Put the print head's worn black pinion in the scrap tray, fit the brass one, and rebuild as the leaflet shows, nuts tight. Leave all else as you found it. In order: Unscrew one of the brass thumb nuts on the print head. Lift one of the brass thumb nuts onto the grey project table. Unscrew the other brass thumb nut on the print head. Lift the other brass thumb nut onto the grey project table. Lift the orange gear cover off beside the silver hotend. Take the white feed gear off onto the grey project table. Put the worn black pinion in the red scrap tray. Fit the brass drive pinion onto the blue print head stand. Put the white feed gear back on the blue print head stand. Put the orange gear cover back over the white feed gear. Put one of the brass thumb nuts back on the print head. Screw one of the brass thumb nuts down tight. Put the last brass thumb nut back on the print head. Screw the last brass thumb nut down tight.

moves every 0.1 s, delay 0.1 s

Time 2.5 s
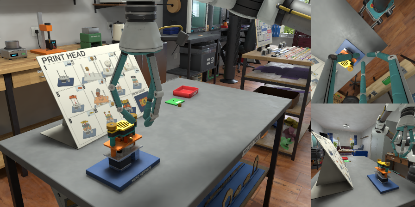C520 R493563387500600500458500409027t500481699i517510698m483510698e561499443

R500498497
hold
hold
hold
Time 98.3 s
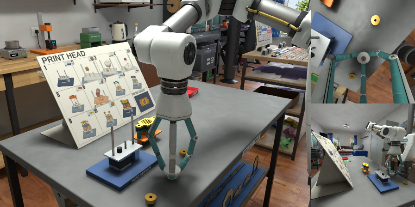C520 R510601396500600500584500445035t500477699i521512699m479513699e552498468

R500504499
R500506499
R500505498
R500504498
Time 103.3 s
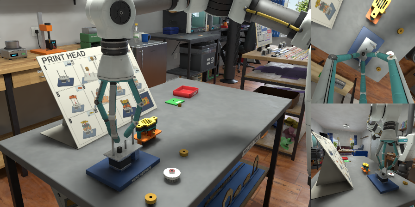C520 R477583404500600500584500445025t500481699i517510699m483509699e546499460

R500515499t500504499i495497499m506497499e497508500
Rt500498501i503502502m497502502e499504501
Ri502501501m498501501
R500500499
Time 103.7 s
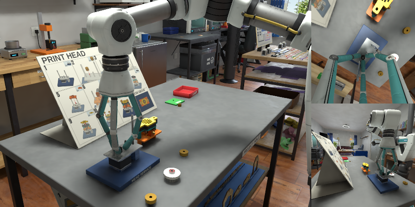C520 R477590404500600500584500445019t500484699i514508699m487508699e545502460

hold
hold
Rt500504500i496498500m504497500
hold
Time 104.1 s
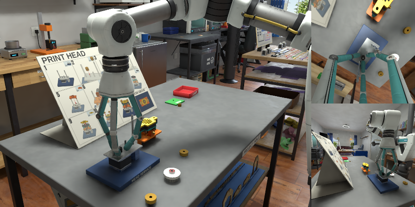C520 R477590404500600500584500445021t500483699i515509699m486508699e545502460

Rt500505500i496498500m504498500
Rt500504500i496497500m504498500
Rt500504500i496497500m504498500
Rt500500501i500499500m504498500
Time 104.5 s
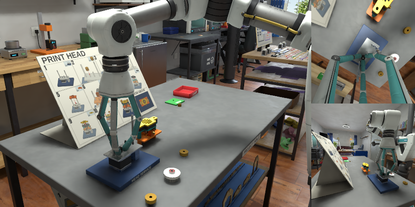C520 R477590404500600500584500445011t500488700i511506700m490506700e545502460

Rt500503499i495497498m505497498
Rt500508497i490495496m510495496
R501498499t500509496i489494495m510494495
R501496499
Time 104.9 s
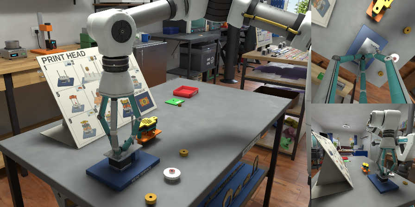C520 R477590404500600500584500445009t500489699i510506699m491505699e545502460

R501487499
R500476499m510495496
R500462499i491494497
R500451499
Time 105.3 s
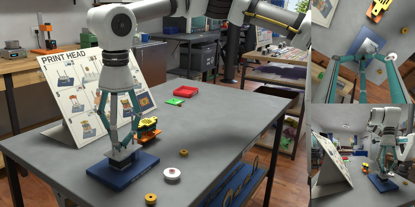C520 R477584404500600500584501445009t500489699i509506699m491505699e546499460

R501448499
R501452500
R504463506
R507476516
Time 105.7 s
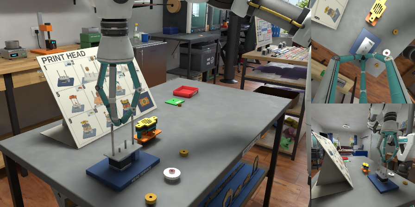C520 R477568405499600500584501445009t500490698i510506699m491505699e548492459

R512487529
R517494542
R520497552
R523498559
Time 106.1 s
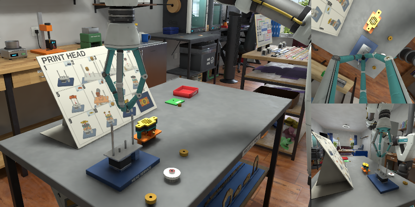C520 R482565417499600500584501445009t500490698i510506699m491506699e555490468

R524501562500500499500e535502541
R525504563t500506498i489495496
R524512562
R524521562
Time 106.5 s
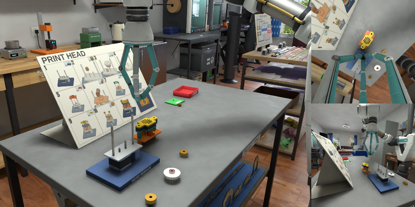C520 R490566439500600500584500445009t500490698i510506699m491505699e568491483

R524534562
R524544562
R523550562
R523551562e533529530
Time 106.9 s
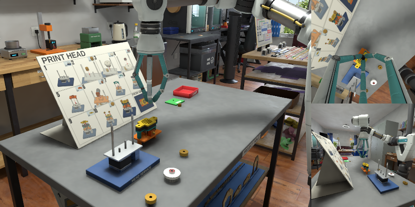C520 R498580460500600500584500445009t500490698i510506699m491505699e580500495

R524545562e534526526
R524536562e534523523
R524525562e536519520
R524514563e536515517
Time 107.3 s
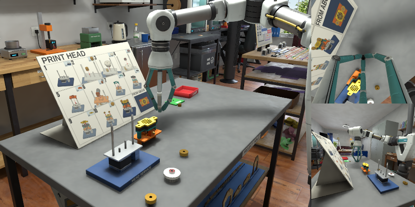C520 R506594482500600500584500445009t500490698i510506699m491505699e591507503

R524506563e533511514
R524501562e530508511
R524499562e528506509
R523498562
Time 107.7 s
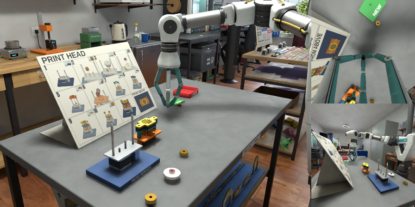C520 R514595504500600500584500445009t500490698i510506699m491505699e602510508

R524498562
R524498562
R524498562
R524498562
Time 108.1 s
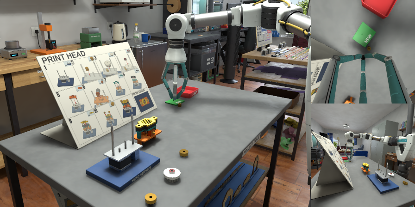C520 R522595525500600500584500445009t500490698i510506699m491505699e609513510

R524498562
R524499562
R524498562
R523498561
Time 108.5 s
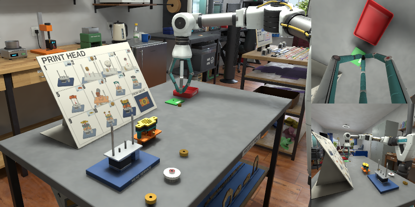C520 R530595547500600499584499445009t500490698i510506699m491505699e611516511

R521498555
R518498546t500505499i488495495m510494496
R513498534
R509498521
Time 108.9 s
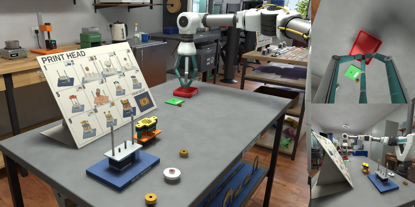C520 R536595564500600499584499445009t500489699i509506699m490505699e608519511

R504498510t500506498i490495496m511495496
hold
hold
hold
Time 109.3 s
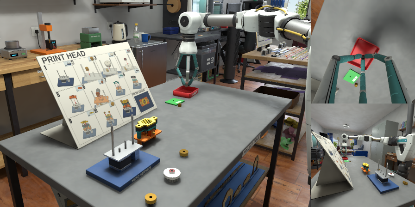C520 R537595567500600500584500445009t500489699i509506699m490505699e607519511

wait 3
R500497498
hold
Ri491494497m511496496
hold
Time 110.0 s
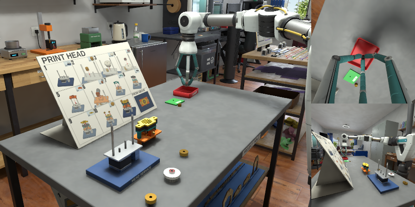C520 R537595567500600500584500445009t500489699i509506699m490505699e607519511

hold
R500500497
R500503497
R500509497500500501500
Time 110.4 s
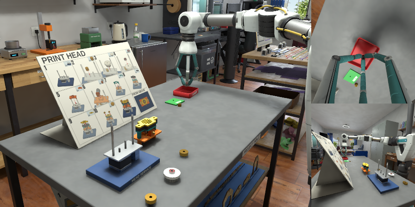C520 R537595567500600500584500445009t500489699i510505699m491505699e607519511

R500515497
R500520497
R500521498
R500516498
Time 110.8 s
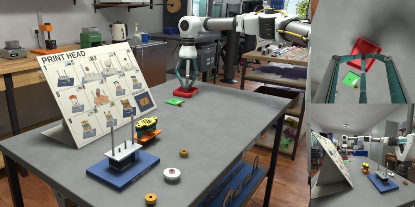C520 R537601567499600500584500445009t500489699i510505699m491505699e608522511

R500509498
hold
R501500498
hold
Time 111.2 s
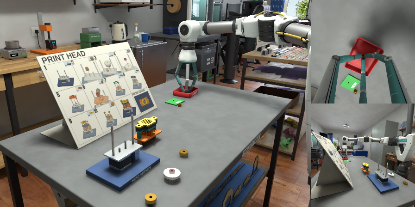C520 R537604567499600500584501445009t500489699i510505699m491505699e608524511

hold
hold
Ri489495496m510494496
R501500499e495500499
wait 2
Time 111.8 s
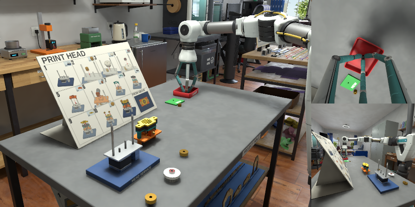C520 R537604567499600500584500445009t500489699i509505699m491505699e608523511

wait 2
Rt500505499i493496497m508496497
R500499498t500502499i497499499m503499499
R500494498500499500500t500499500i501500500m499500500
R500489498t500499500i501501500m499501500
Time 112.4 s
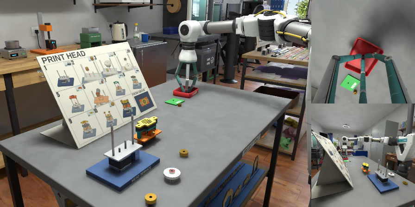C520 R537604567499600500584500445010t500488699i510506699m490505699e608522511

R500479497t500498500i501501500m498501500
R499473493501497500500t500497500i502501500m498501500
R496476483501491500500t500496500i503502500m497502500
R493484469500483500500i504502500m497502500
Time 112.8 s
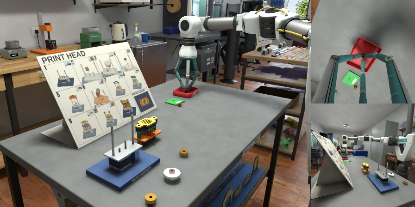C520 R536597565499600500586501449017t500485699i512507699m487507699e609519511

R488494453500473499500t500498500
R484499440500465499500m499501500
R481505430500460500500t500499500m499501500
R481507428500458500500
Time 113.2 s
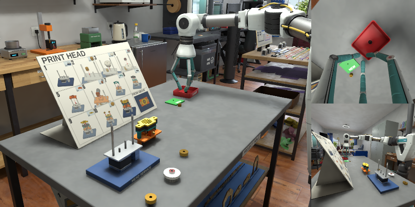C520 R531597548500600501598500483022t500483699i515509699m485508699e614516511

R483506433499461500500
R485502442499467500500
R490500459499477500500e497497499
R494499475499486500500e498497499
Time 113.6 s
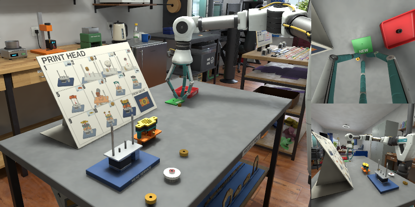C520 R526598528500600501597500523022t500482699i515509699m484509699e614516511

R497498488e497500500
R499500494e499502500
R500499498500499500500e500504501
Re500500500
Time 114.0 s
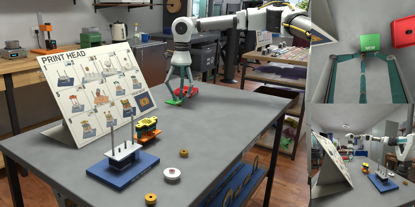C520 R525598525500600500596500528022t500482699i515509699m484509699e614515511

R501499498
hold
hold
hold
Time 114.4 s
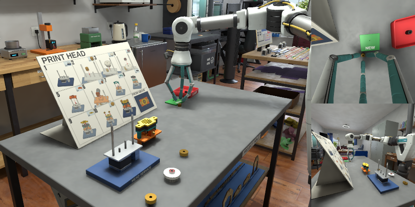C520 R526598525500600500596500529022t500482699i515509699m484509699e614515511

hold
hold
R499498499
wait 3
R501501498
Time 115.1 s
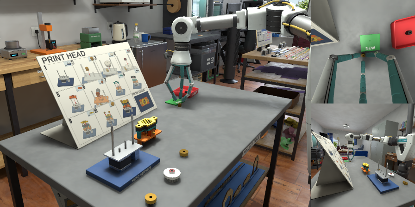C520 R525598525500600500596500529022t500482699i515509699m484509699e613515511

R501505498
R501511498
R501516498
R501516498
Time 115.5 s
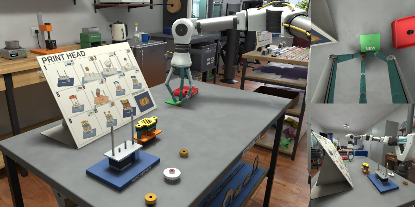C520 R526602525500600500596500529022t500482699i515509699m484509699e613516511

R500512498500501499500
hold
hold
R500499499500500500500
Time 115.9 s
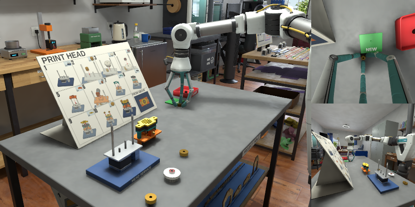C520 R525605525500600500596500528022t500482699i515509699m484509699e613518511

R501499499
hold
hold
Rt500504500i496498500m504498500
hold
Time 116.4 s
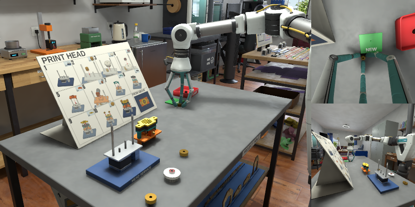C520 R526605525500600500596500528022t500482699i515509699m485509699e613518511

Rt500504500i496498500m504498500
Rt500504500i496498500m504498500
Rt500504500i496498500m504498500
Rt500504500i496497500m504498500
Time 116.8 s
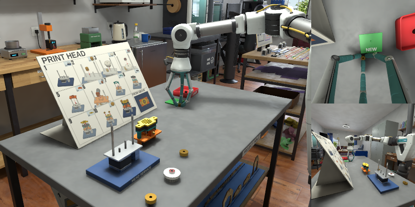C520 R526605525500600500596500528012t500488699i510506699m489506700e613518511

Rt500502499i497498499m503498499
Rt500506497i492495496m508495496
Rt500508497i489494495m511494495
Ri490494496
